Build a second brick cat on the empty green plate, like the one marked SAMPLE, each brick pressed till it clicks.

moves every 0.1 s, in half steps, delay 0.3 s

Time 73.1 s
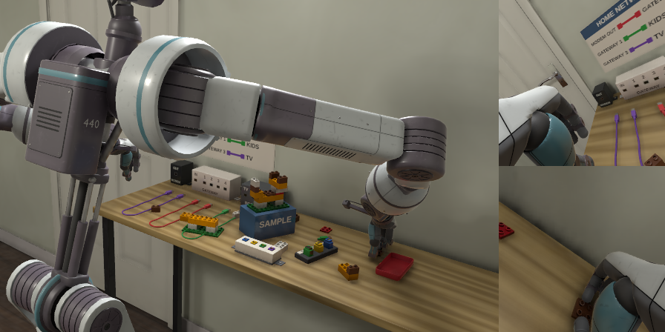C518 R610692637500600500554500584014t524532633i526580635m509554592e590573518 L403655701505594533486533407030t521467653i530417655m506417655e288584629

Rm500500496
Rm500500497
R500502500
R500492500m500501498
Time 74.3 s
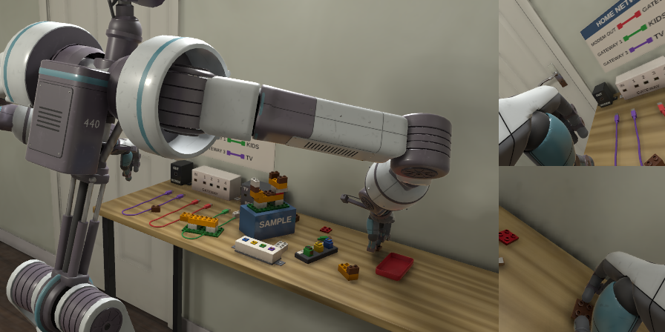C518 R606686634500600500554500584013t524534634i526580635m509556581e591570514 L403655701505594533486533407030t521467653i530417655m506417655e288584629

R413474437500496500500e498486439
R412474441499494502500m500501499
R412474441
R410476440497494501500
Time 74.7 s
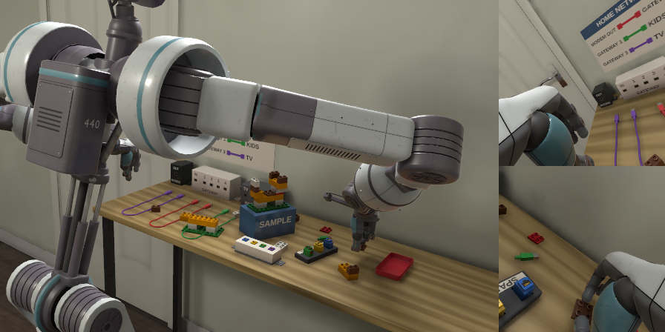C518 R591681623501600500552499586013t524534634i526580635m509555580e591568500 L403655701505594533486533407030t521467653i530417655m506417655e288584629

R408476444497494501500e494492460
R402480457497494501500e496496478
R398484472499494502500e499504497
R391492487497494501500e502514520
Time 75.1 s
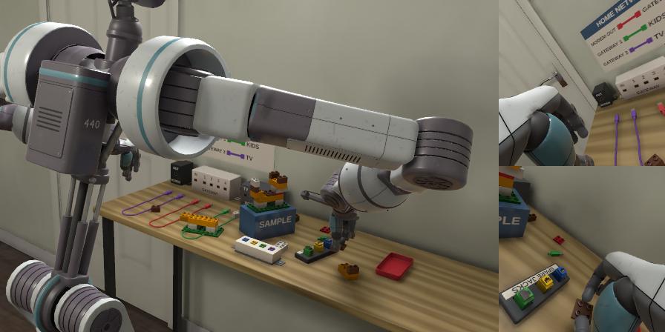C518 R572675610501600501549499587014t524534634i526580635m509556579e590567488 L403655701505594533486533407030t521467653i530417655m506417655e288584629

R391494502497494501500e504522541
R391496514500494500500e506526563
R392502519500494500500
R392500523500492500500
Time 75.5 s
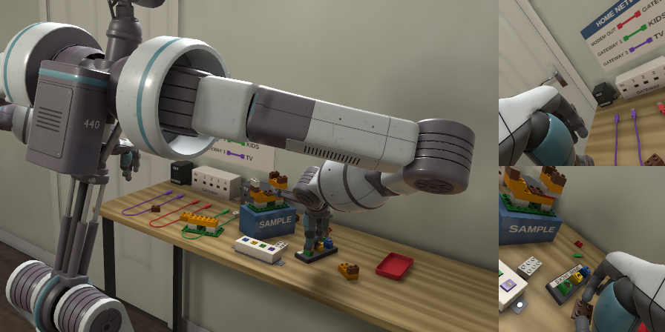C518 R551671603500600500545500589014t524534634i526580635m509556579e590567486 L403655701505594533486533407030t521467653i530417655m506417655e288584629

R392500525497492501500e497538591
R391504527497494501500e493538603
R394502536500494500500e487542609
R401504549500494500500e479544615
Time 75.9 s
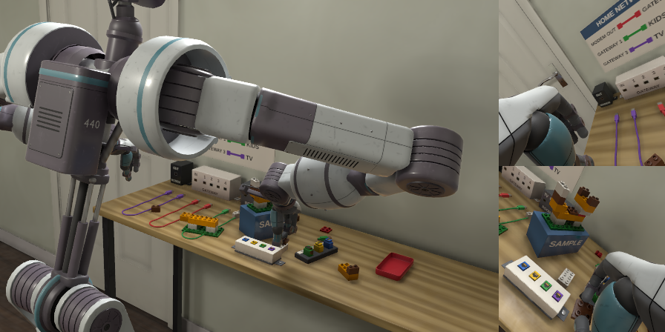C518 R529670607501600500541499591014t524534634i526580635m509556579e590574500 L403655701505594533486533407030t521467653i530417655m506417655e288584629

R409504562500494500500e473540619
R422504576500494500500e467532620
R430508583500494500500e462528614
R437508589500494500500e458522606
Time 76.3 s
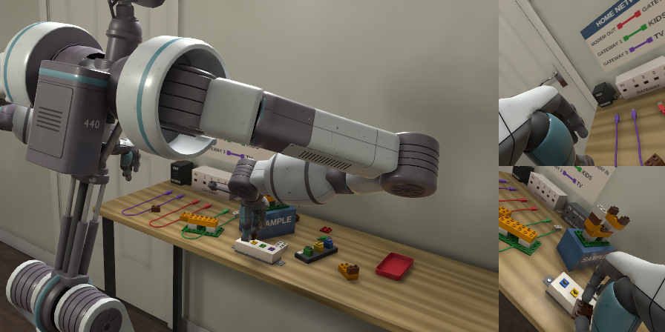C518 R507671613500600500537500593014t524534634i526580635m509556579e587583523 L403655701504594533486533407030t521467653i530417655m506417655e288584629

R438508592e454520601
R442506593500496500500e451516596
R442508593500496500500e451516591
R445508590502496501500e451514583
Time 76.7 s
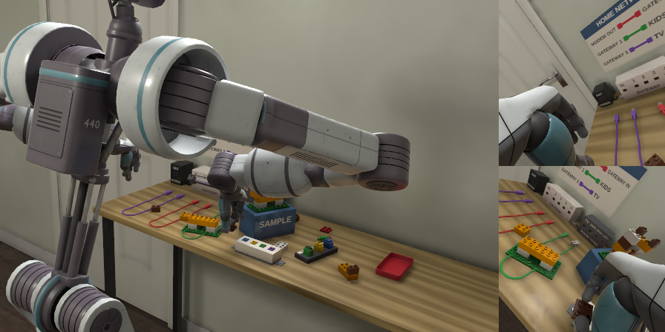C518 R492672630501600499533501594014t524534634i526580635m509556579e580589547 L403655701504594533486533407030t521467653i530417655m506417655e288584629

R447506582502496501500e452512573
R457504570502496501500e457508558
R466504556e465506546
R475504538502498501500
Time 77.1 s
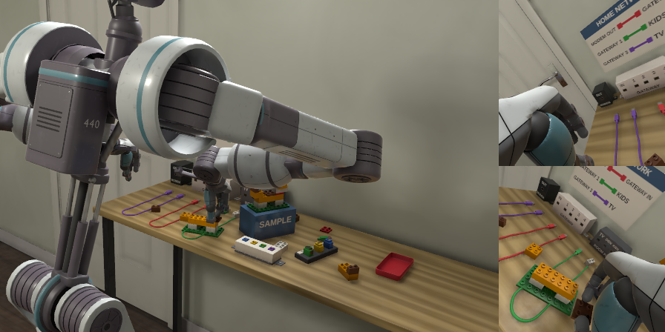C518 R480674649501600499531501595014t524534634i526580635m509556579e569592567 L403655701504594533486533407030t521467653i530417655m506417655e288584629

R482502526
R491500514
Rt501504499
hold
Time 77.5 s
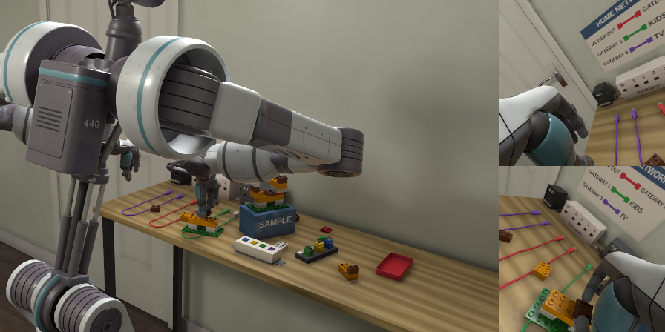C518 R472675661501600499529501596014t524534634i526580635m509556579e561593577 L403655701504594533486533407030t521467653i530417655m506417655e288584629

hold
R500502500501500503500
R500504500500502506500
R501506498502502507500
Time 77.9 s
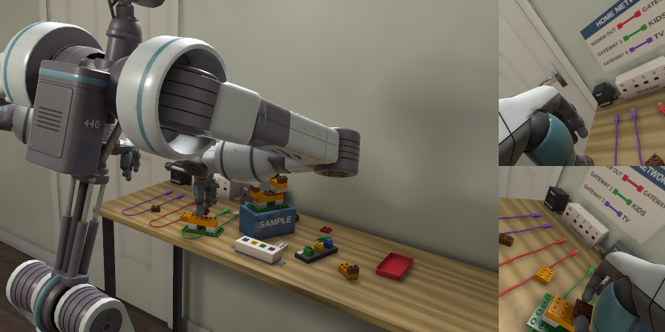C518 R471675663501600499528500596014t525534634i526580635m509556579e560594578 L403655701505594533486533407030t521467653i530417655m506417655e288584629

R501506498502502507500
R501506498502502507500
R501504498501504509500
R501506498503504509500
